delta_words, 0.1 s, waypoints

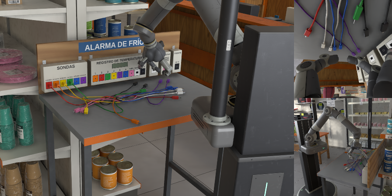R 97 591 1875, 34 87 37, -67 -5 74, 22, tips 0 -24 158, 30 124 157, 0 22 160, -30 125 157. Camera 687, 2 36 93, 100 -4 0

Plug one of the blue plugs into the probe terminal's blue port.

R right 13 down 4 away 8 tipnear 1 cw 3 tipright 1 open 1t500499500i500500500m500500500r500501500
